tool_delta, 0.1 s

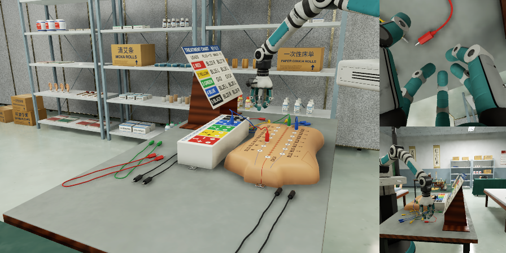R 361 324 1543, 0 100 0, 34 0 94, 63, tips 0 -76 147, 20 -7 146, 12 17 147, -12 17 147, -19 -6 147. Base. Camera 395, 0 27 96, 100 1 0

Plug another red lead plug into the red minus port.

R500493511500500454501t500500500i500500500m501500500r500500500l500500500 B500500500
